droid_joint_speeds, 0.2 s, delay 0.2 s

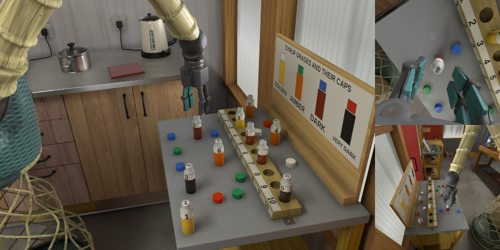R joints 146 25 10 113 -41 -42 5, 678 -295 991, -1 1 -100, 37 -93 -1, 50. Torso joints 636. Base. Camera 126 -1179 1497, 44 76 -49, 84 -53 -7

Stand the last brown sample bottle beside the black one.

[-0.15, -0.05, -0.05, 0.02, -0.05, 0.20, 0.04, 0.55, 0.001, 0.000, 0.000, 0.00]
